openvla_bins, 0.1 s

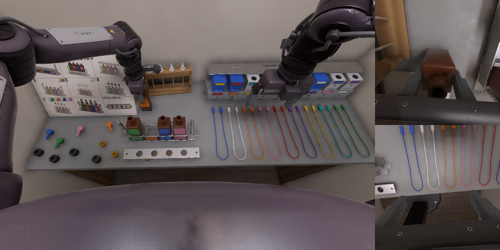R 247 -63 501, 0 48 88, 100 -1 1, 110. L -200 -133 739, 0 49 87, 2 87 -48, 49. Base. Camera 677, 0 -48 -88

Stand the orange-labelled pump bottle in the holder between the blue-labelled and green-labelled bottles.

128 128 128 128 128 128 255 128 126 122 128 128 128 101 128 128 128
